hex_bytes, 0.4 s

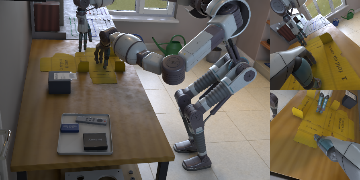R -274 810 2193, -1 84 55, 2 55 -84, 35, tips 72 128 91, 38 178 119, 6 190 126. L -121 850 1866, 0 100 0, 47 0 -88, 61, tips 21 -18 153, 30 -98 154, 6 -100 154. Base. Camera 1633, 4 48 88, 100 -9 0

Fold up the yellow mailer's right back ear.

81F88D7A6800800800B3A8008008008008008008008008008008008008008008007B280880C7F97FE7F280A800800800800800800
